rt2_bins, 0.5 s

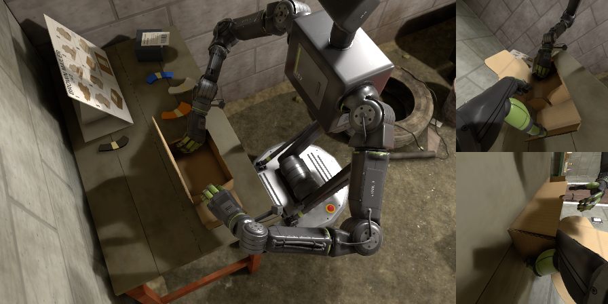R 505 -110 829, 76 -7 -65, 6 100 -4, 4, tips 16 38 124, 20 57 124, 4 57 125, -13 57 121, -27 56 109. L 478 190 930, 5 -38 -92, -18 91 -38, 91, tips 15 6 125, 21 -100 125, 4 -100 125, -13 -101 122, -28 -99 105. Base. Camera 613 589 1995, -18 -45 -87, -91 41 -2

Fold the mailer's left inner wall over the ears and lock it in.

0 128 128 128 128 128 128 255 128 128 128 128 128 128 128 128 128 128 128 128 128 128 128 132 145 120 104 121 102 12 128 128 128 128 128 128 128 128 128 128 128 128 128 128 128 128 128 128
